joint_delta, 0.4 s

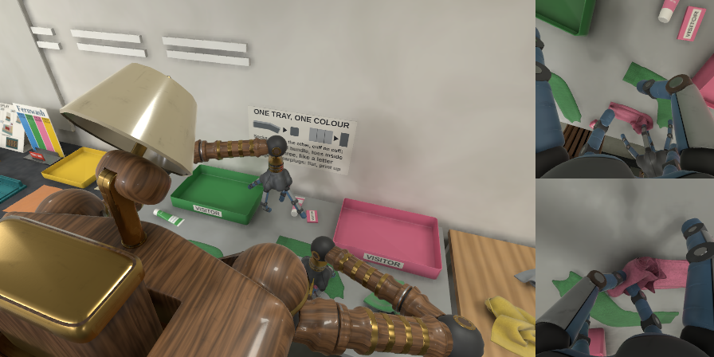R joints 74 77 -112 134 62 -75 15, 487 -259 841, 12 13 -98, 64 75 18, 4, tips 0 -9 179, 121 0 175, 0 15 180, -121 0 175. L joints 17 88 -86 86 88 -94 -131, 709 -44 1028, 0 0 -100, 94 -34 0, 62, tips 0 41 179, 146 0 158, 0 -41 179, -145 0 158. Torso joints 320. Base. Camera -244 -368 1908, 75 28 -60, 35 -94 -1

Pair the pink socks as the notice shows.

R422534535486563443485496t500515491i494500502m500476486r502500501 L500500500501500500500501t500500500i500500500m500500500r499500499 B500500500
